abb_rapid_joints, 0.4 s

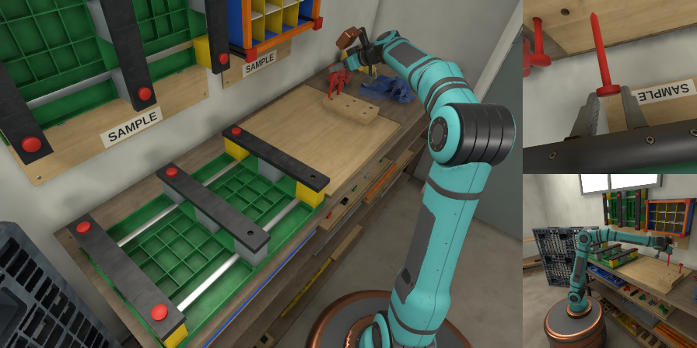R joints 44 13 88 53 52 -75, 763 -484 218, 81 9 -58, -11 99 0, 30. Camera 88 510 788, 53 -48 -70, -67 -74 1
MoveAbsJ [44.0,12.6,88.2,53.2,51.5,-74.6], vmax, fine, tool0;
g_MoveTo 30.3;

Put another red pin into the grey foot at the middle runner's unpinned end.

MoveAbsJ [39.3,0.6,100.6,51.8,47.8,-71.1], vmax, fine, tool0;
g_MoveTo 20.5;
